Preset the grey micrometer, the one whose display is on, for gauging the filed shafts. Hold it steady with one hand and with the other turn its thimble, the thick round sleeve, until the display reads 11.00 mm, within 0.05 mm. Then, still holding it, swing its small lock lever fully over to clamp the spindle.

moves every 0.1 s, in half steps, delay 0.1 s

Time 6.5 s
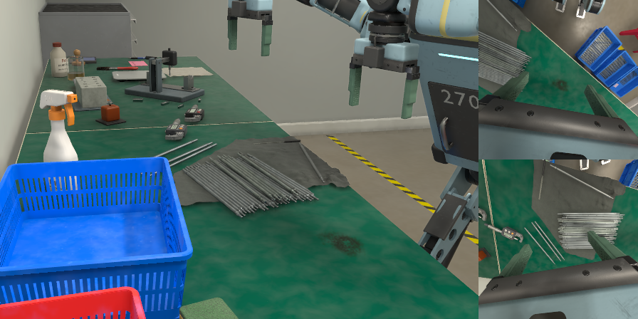C519 R509554602500600501566500425110e549515666 L571567513500600500565500424110e626521461

hold
R500500500500510500500 L500500500500498500500
R500500500500526500500 L500500500500496500500
R500500500500552500500 L500500500500486500500
R500500500500580500500 L500500500500472500500
R500500500500594500500 L500500500500456500500
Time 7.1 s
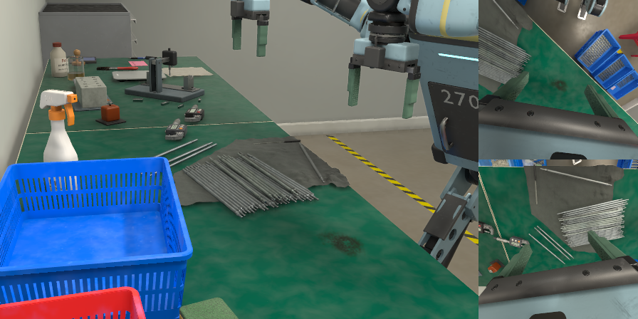C519 R509554602500600501533500406110e550513666 L571567513500600500574500432110e626521461

R500500500500598500500 L500500500500438500500
R500500500500586500500 L500500500500424500500
R500500500500566500500 L500500500500416500500
R495504505500550500500 L500500500500412500500e507478503
R487512513500542500500 L500500500500410500500
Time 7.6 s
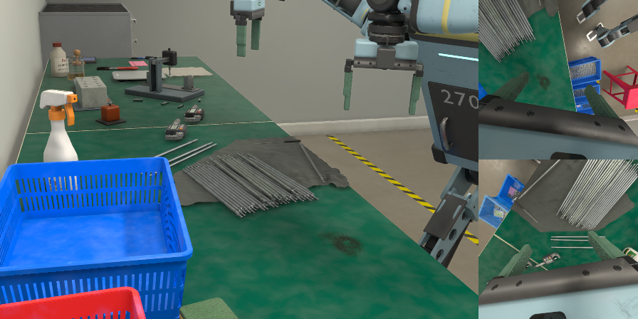C519 R509555603501600501463501407110e552507665 L571567513501600500600499497110e627517461

R475524526498538500500 L500500500500408500500
R462536540500536500500 L500500500500408500500
R449548553500536500500 L498498500500410500500
R441556561500536502500 L500500500500412500500e506476507
R438562566500536502500 L500500502500412500500
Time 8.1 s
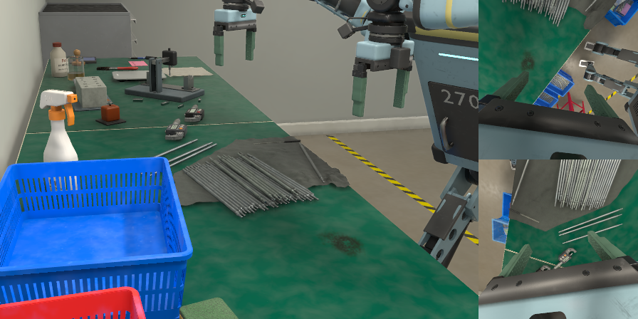C519 R497565614501600500433501426110e552514668 L571567513501600500568499573110e628512462

R438562568500536500470 L500500500500412500500
R436562567500536500500 L500500500500412500500
R436562567500536502500 L500500500500412500500
R436562567500536502500 L500500500500412500500
R436562567500536500500e475544490 L500500500500414500500e507474511
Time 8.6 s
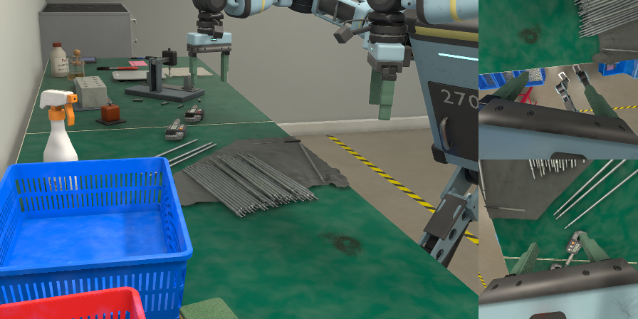C519 R480582633500600500411500454080e548523669 L571567513501600501491499600110e629507464

R442554559502530500500 L500500500500424500500
R455544546502524501500 L500500500498440500500
R464536537500520502500 L500500500500450500500
R465532535500520502500 L500500500500454500500
R465534535500522500500 L500500498500454500500
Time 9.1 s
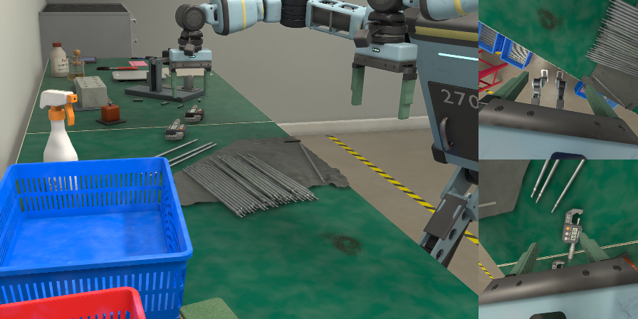C519 R468595646501600500403501476080e542531664 L571567513501600500438500579110e631502467

R461534536500524500500 L500500500500456500500
R461534536500524502500 L500500500500458500500
R467532533500526502500 L500500500500464500500
R475526526500528500500 L500500500500470500500
R485516516500522500500 L500500500500482500500
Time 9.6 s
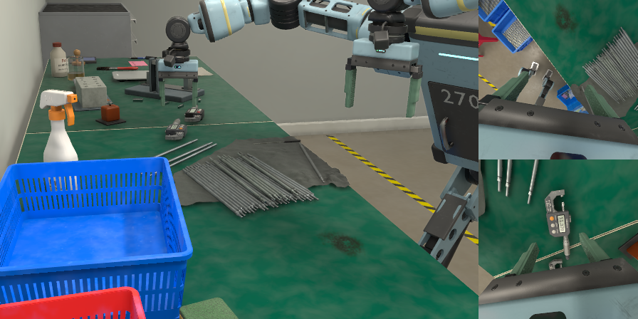C519 R459603655501600500400501501080e534530653 L571567513501600500414500551110e631499468

R494506508500512502500 L500500500500492500500
R497500503
hold
hold
hold
R504508499
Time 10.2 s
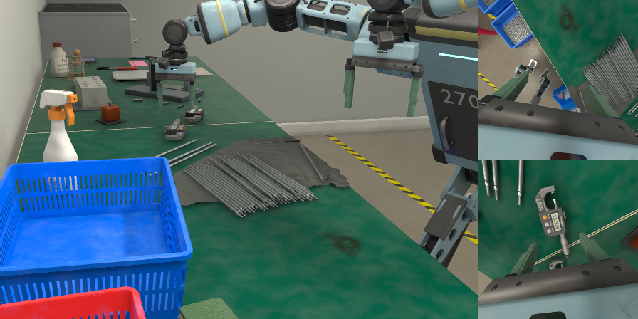C519 R458604656500600500400500506080e533531652 L571567513501600500412500548110e631499468

R505520497
R505540495
R506558492
R504566493
R501562498
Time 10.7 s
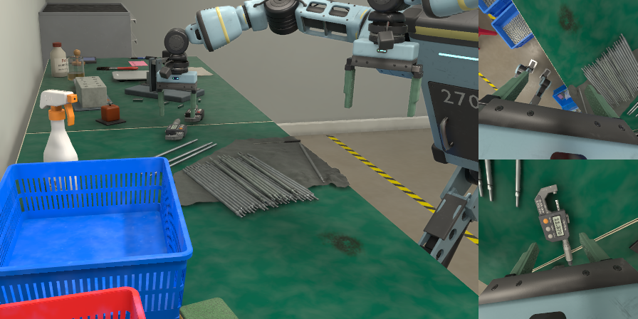C519 R460614654500600500400500506080e532535651 L571567513501600500412500548110e631499468

R500544500
R500526500
hold
R500502500
hold
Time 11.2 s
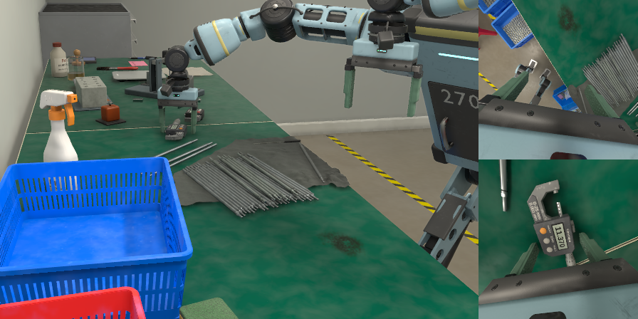C519 R460622654500600500400500506080e531537649 L571567513501600500412500548110e631499468

R500500500500500500460
R500500500500500500460
R500500500500500500460
R500500500500500500460
R500500500500500500490
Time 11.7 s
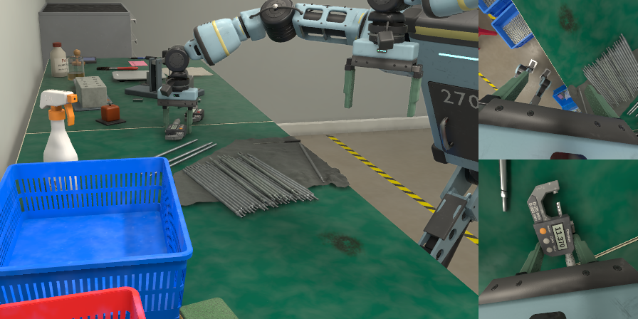C519 R460622654500600500400500506054e531538649 L571567513501600500412500548110e631499468

R500500500500500500490
R500500500500500500490
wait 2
R500496500
R500486500
R500466500498498500500
R503450497498494499500
R508440490497484497500
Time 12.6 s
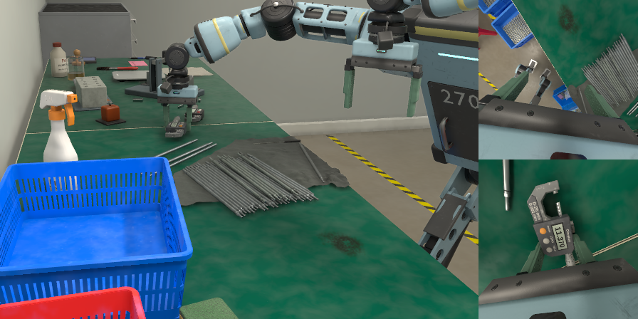C519 R460618654500600500400500505053e532535652 L570567513501600500412500548110e631499468

R514440480497474495500
R525454465495466495500
R536468452495464495500
R547476437494464493500
R554480425492464494500
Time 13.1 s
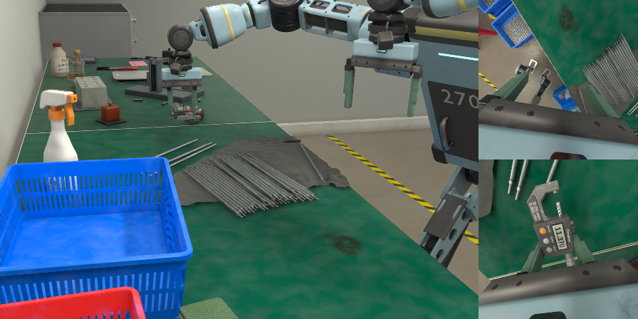C519 R466606645505600497403504477053e538531660 L571567513501600500412500548110e631499468

R560482416493464496500e524512531
R565482411493466496500
R565478409491466496500
R565478409490464494500
R565480411490464494500
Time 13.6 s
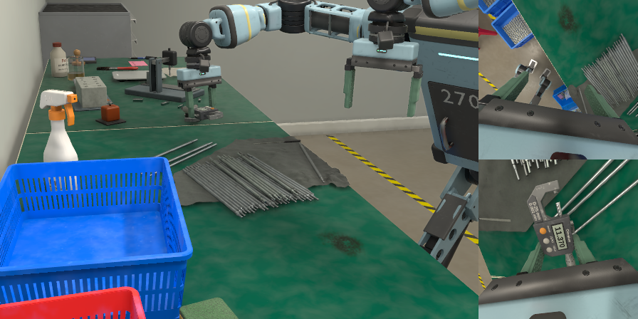C519 R483601622511599492416505446053e542535665 L571567513501600500412500548110e631499468

R565480411489466496500
R565480409489466496500
R565480409489466496500
R565480409489466496500
R564480407487466497500
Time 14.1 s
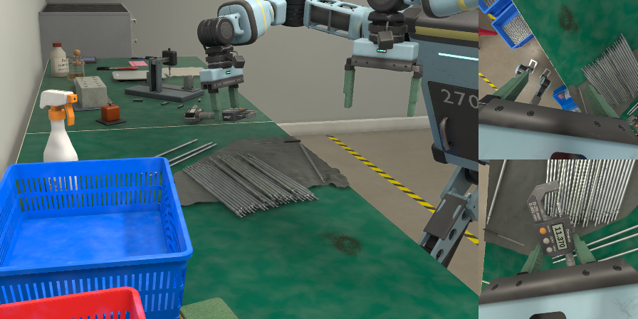C519 R501596598517598489439501421053e540526661 L571567513501600500412500548110e631499468

R564480407487466497500
R564478407487466497500
R564478407485464497500
R565480409485464497500
R562482413485466497500
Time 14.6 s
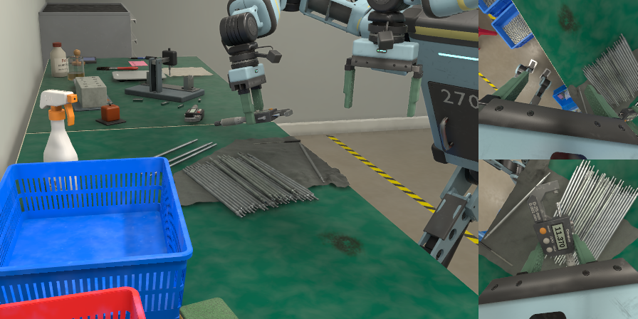C519 R518590573523596484468492406053e535515648 L571567513501600500412500548110e631499468

R553484422485466499500 L500500500500500502500
R542486436484466500500 L498500500504502507500
R534488453483466498500 L497500503509504512460
R521492468483468498500 L494500508515504519460
R512496481484468502500 L491502514519506526460e531504466
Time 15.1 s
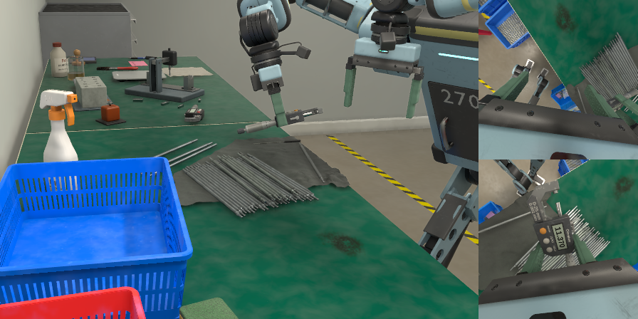C519 R530587556529593480500479402053e532512639 L570567514494600505413492549098e634500464

R506496490486468503500 L486504520519506528460
R501498498487464505500 L485506524517506527462
R498498500480446511500 L483508533517506529500
R500500500473428517500 L479510540520506530500
R502498500472418521500 L477510542520506532500
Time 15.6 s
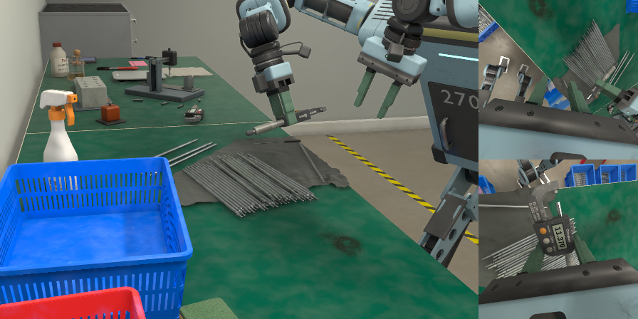C519 R531587555532592477541465416053e531516640 L566569521468592522422461550038e639503457

R500498500472416521500 L477512540518504533500
R500498500472416521500 L477510540518504533500
R500500500472416521500 L479510542518506533500
R500500500470416521500 L480510544518506533500
R500498500470416520500 L481510542518506533500
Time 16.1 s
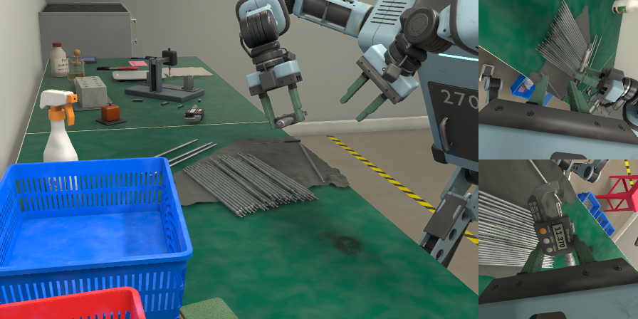C519 R531587555532592478592464482053e530520641 L560572532444573539441432544038e638508455

R500498500472416521500 L481508540518504533500
R500498500472416521500 L482504537519504535500
R500498500472416521500 L484502528516504533500e493640471
R500498500472420521500e497518505 L486500520513502530500e500636482
R500500500477434516500 L492498510509500520500e506602490
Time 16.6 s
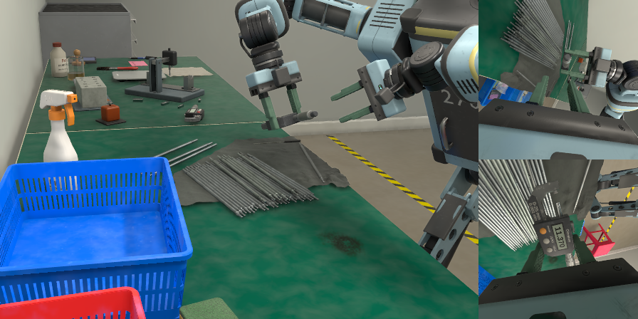C519 R531586555532592478578488561053e529524642 L555574542428547552466412533038e635540449

R500500502484454510500 L497498505505500511500e505560497
R500498500491478506500 L499498502501500506500
hold
R500498500
R500498500500500500500
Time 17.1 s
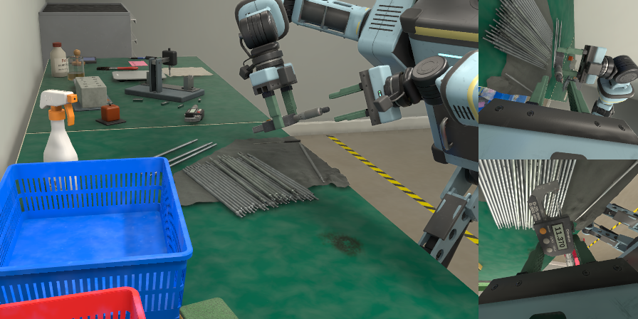C519 R531587555532592477558500582053e529526642 L554573543425539553473408530038e635548448

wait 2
L497502503
L489506507e492518508
L477512516500502500500e483530516
L466518522
L461518526
L462518523500502500500
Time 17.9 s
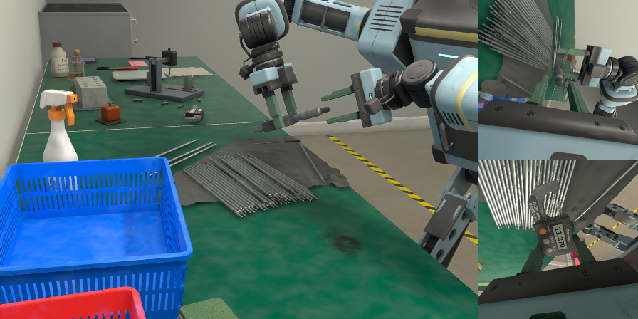C519 R531587555532592477558500582053e529526642 L549576547425539554474408531038e630553454

L473514517
L485508508
L495502503e495494505
hold
hold
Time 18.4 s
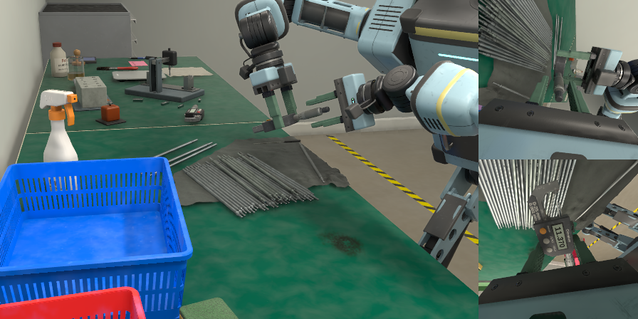C519 R531587555532592477558500581053e529525642 L543579550426539554474408531038e627554457

L500502500500500498462
hold
L500500500500500500500
hold
hold
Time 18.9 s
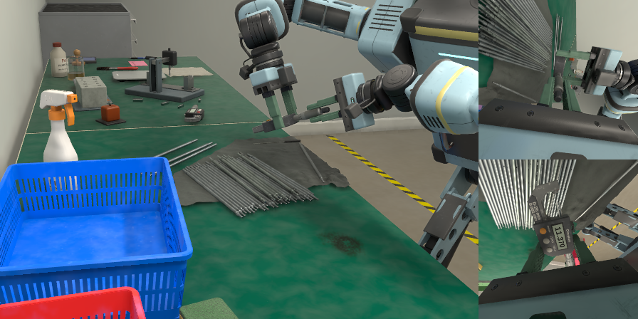C519 R531587555532592477558500582053e529525642 L543579550426540554474409531017e627553457

hold
hold
L500500500493504506500
L500500500481510515500
L500500500458522531500
L500500500437534546500e494466501
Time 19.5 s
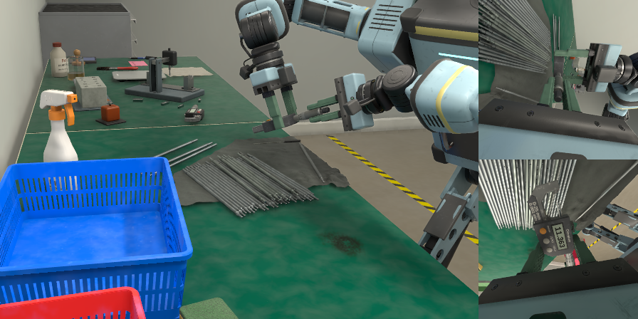C519 R531587555532592477558500581053e529525642 L543579550426539554488413547017e626549457

L500500500425540555500e498486500
R500496500500498500500 L502500500421542558500e500496500
L502500500419542558500e500496500
L500502500419542558500e498492500
L500502500419544558500e500496500
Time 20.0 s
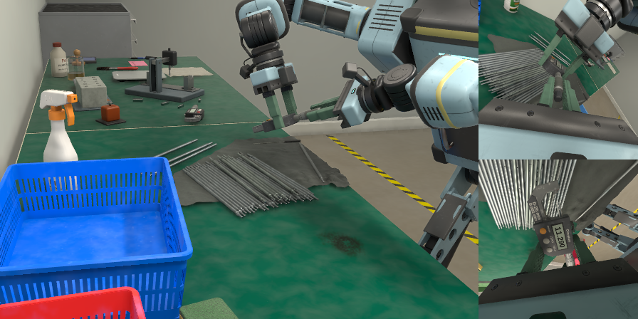C519 R531587555531592478558500582053e529525642 L543579550426540554548476584017e626546457

L500502500419544558500e500498500
L501502498419544558500e500498500
L502502500419544558500e500500500
L500500500419544558500e500498500
L500500498419544558500e500498500
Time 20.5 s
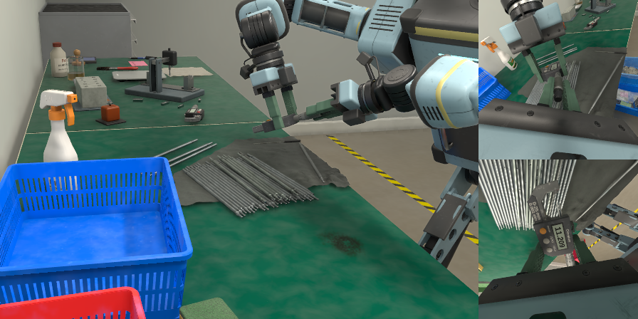C519 R531587555531592478559500581053e529525642 L543579550426540554564564542017e626546457

L500502498419544558500e500498500
L500502498419544558500e500496500
L500500498419544558500e500496500
L500500500419544558500e500500500
L500500500417544559500e500498500
